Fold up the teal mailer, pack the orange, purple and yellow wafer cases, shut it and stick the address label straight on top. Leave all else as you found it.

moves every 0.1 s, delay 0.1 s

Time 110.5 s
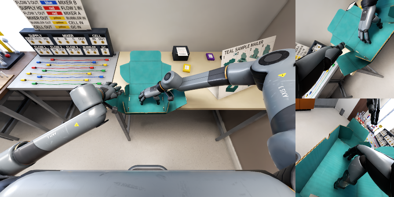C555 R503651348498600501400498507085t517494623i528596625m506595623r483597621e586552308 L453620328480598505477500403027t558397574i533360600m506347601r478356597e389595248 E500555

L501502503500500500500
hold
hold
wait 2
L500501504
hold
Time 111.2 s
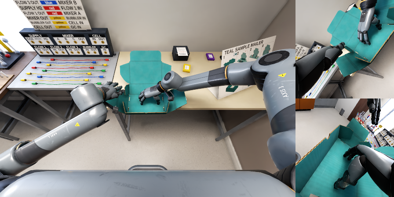C555 R503651348498600501400498507085t517494623i528596625m506595623r483597621e586552308 L454620329480598505477500403027t558397574i533360600m506347601r478356597e389596249 E500555

hold
L501501503
hold
Li500497496
Lt509506503i500501501m500502502
Lt522529518i499512511m500511510r501504505
Lt516559537i497524519m500522517r501511510
Lt484583545i497525517m500535519r503526519
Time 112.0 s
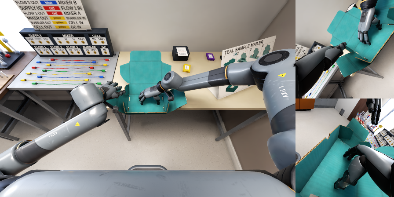C555 R504651348498600501400498507085t517494623i528596625m506595623r483597621e586552308 L454620329480598505477500403034t574412583i532369608m506354608r478358600e389596249 E500555

Lt443585533i498520511m500532513r503529518
Lt444561513m500522506r502522512
Lt469531500m500510502r501513506
Lt487514497i500502501
Lt493503499i500503501m500504500r500505501
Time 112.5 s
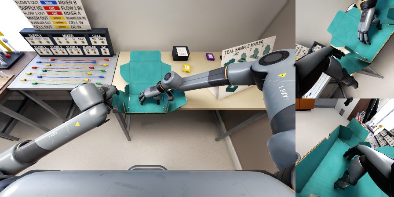C555 R504651348498600501400498507085t517494623i528596625m506595623r483597621e586552308 L454620329480598505477500403096t524508624i529393623m506391624r482390620e389596249 E500555

L500504503i500503501m500504500r500504500
L501507503t497497501m500502500r500502500
L501509503t499500500i500503501r500504500
L501509503t500493502i499507502m500502500r501506500
L501509502t500498501i500503501m500501500r500501500
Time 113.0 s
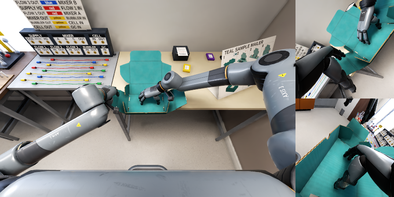C555 R504651348498600501400498507085t517494623i528596625m506595623r483597621e586552308 L454622329480598505477500403096t517510623i529397625m506395625r482398621e389596248 E500555

L501509502t500495501i500504500m500505500r500504500
L501509503t500498500m500505500r500505500
L501509503t500496500i500502499m500506500r500505500
L501509503t500493500i500503499m500505500r500505500
L500510503t500493500i500504500m500505500r500504500
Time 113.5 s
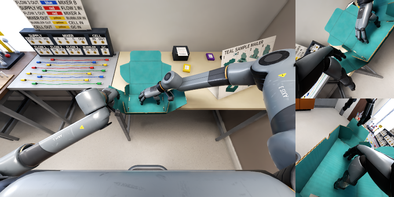C555 R504651348498600501400498507085t517494623i528596625m506595623r483597621e586552308 L455626329480598505477500403085t517504624i528404625m506402625r483404621e390597247 E500555

L501515503t500503499i500505500m500505500
L503522503t500502500m500502500r500502500
L505527502t500488501i499510500m500505500
L509527502t500498499i500502500m500503500r500502500
L518519503m500503500r500502500
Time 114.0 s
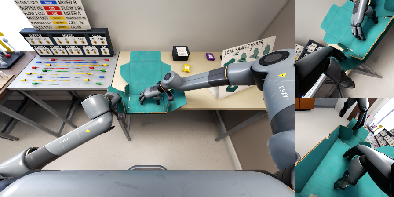C555 R504651348498600501400498507085t517494623i528596625m506595623r483597621e586552308 L456636329480598505477500403068t517495625i527413625m506409625r483408621e392600245 E500555

L526510503t500504499i500499500m500503500r500503500
L529505503t500498500m500502500
L527505503t500494500i500503500r500505500
L521503504t501483500i499509500m500504500
L513503504t501477498i499513499m500507499r501506500
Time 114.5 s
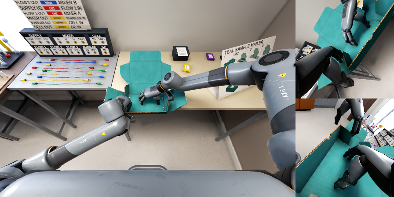C555 R503651348498600501400498507085t517494623i528596625m506595623r483597621e586552308 L469641329480598505477500403065t517494624i527414625m506412625r484413621e401607251 E500555

L509502504t501472496i499517498m500511499
L508502504t501474493i499518497m500514498r500505500e504501508
L509501504t499511501i500496501m500502501
L509501505i501492501m500501501r500505500
L509501505t499519503i501490502
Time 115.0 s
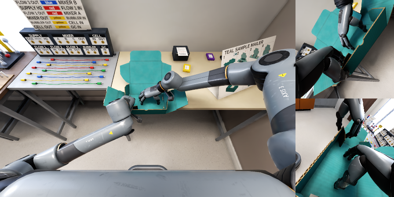C555 R504651348498600501400498507085t517494623i528596625m506595623r483597621e586552308 L474641330480598505477500403032t517474622i526428624m506424624r484420621e405609254 E500555

L506502504t500502500i500498500m500502500r500502500
L504502503t500494500i500502500m500501500r501506500
L503502503t501484498i499508499m500502499
L503501504t502477495i499513498m500505499
L503501504t502475493i499514497m500506498r500502500
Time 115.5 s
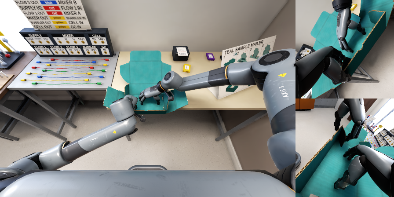C555 R504651348498600501400498507085t517494623i528596625m506595623r483597621e586552308 L477641330480598505477500403033t517476623i526427624m506426624r485428621e406609256 E500555

L503501504m500505499
L503501504i500507498
L503500504t502489496i500506499m500502500
L503500504t502486494i500506498m500503499
Lm500502499
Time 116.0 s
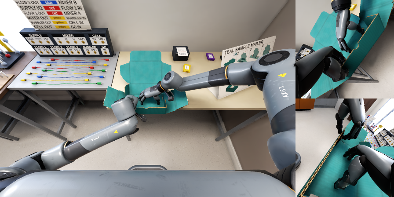C555 R504651348498600501400498507085t517494623i528596625m506595623r483597621e586552308 L478641331479598505477500403011t517462620i525438622m506432623r485429621e407610257 E500555

L503500503t503479491i499513496m500509498r500504500
L504500503r501508500
L504500503i499514496r501508500
Lt504479491i499516495m500504500r501507500
Lt504478491i499517494m500504500
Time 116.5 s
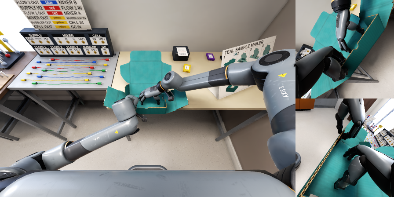C555 R504651348498600501400498507085t517494623i528596625m506595623r483597621e586553308 L478641330479598505477500403004t516460620i525438623m506441621r486437621e408610256 E500555

Lt504477490r500503500
Lt504476489i498519493m500504500r500503500
Lt504475489r500503500
Li498520493m500504499
hold
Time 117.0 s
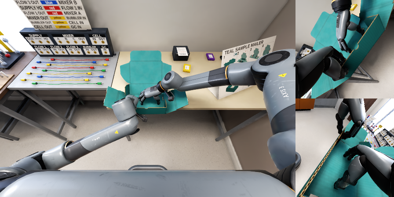C555 R504651348498600501400498507085t517494623i528596625m506595623r483597621e586553308 L478641330479598505478500403003t516460621i525439624m506444622r486442621e408610257 E500555

hold
L502502504t505474487i498520491m500504498r500501500
L502502505t503482492i499513495m500503499
L501502506t501494498i500505499m500501500
L501502507t499500500i500499500m500499500r500499500
L500503507t500501500i500498500m500498500r500497500
L499503508t500498499i500499500m500499500r500499500
